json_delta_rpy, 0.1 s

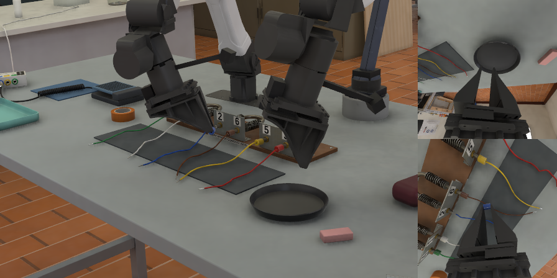R 388 -109 878, -15 32 -94, 82 57 7, 15. L 452 155 891, 23 -25 -94, 67 74 -3, 22. Camera 1302 758 1293, -68 -65 -33, -68 73 -4

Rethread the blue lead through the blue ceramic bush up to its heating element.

{"right": {"position": {"x": 1.2, "y": 3.4, "z": 0.8}, "rotation": {"roll": -0.2, "pitch": -1.5, "yaw": 3.6}, "grip": 0.13}, "left": {"position": {"x": 0.0, "y": 0.1, "z": 0.0}, "grip": 0.29}}
